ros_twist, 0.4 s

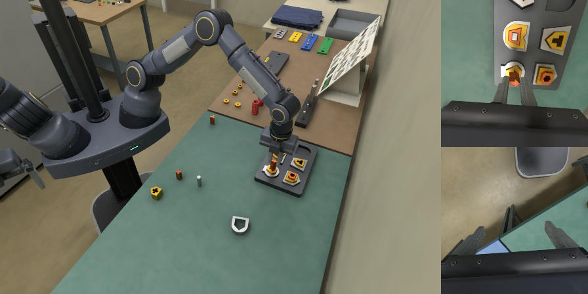R 352 -272 240, 0 0 -100, 0 100 0, 110. L 534 436 89, 0 0 -100, 87 49 0, 20. Base. Camera 950 -57 807, -58 38 -72, 55 83 -1

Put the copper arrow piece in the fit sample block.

right_twist: {linear: {x: 0.000, y: 0.000, z: 0.000}, angular: {x: 0.00, y: 0.00, z: 0.00}}
right_gripper: {position: 0.110}
left_twist: {linear: {x: 0.001, y: -0.003, z: -0.016}, angular: {x: 0.00, y: 0.00, z: 0.00}}
left_gripper: {position: 0.000}
cmd_vel: {linear: {x: 0.000, y: 0.000}, angular: {z: 0.000}}
